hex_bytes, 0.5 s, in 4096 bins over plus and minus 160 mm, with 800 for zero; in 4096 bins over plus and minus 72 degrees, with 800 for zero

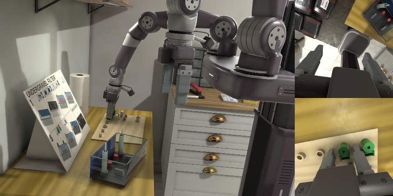R -138 486 1348, -9 100 1, 5 0 100, 45. L 83 186 711, 1 100 0, -27 0 96, 94. Base. Camera 519, 3 28 96, 100 -9 0

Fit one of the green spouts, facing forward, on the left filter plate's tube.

8018048038017FC800FFF800800800800800800000800800800
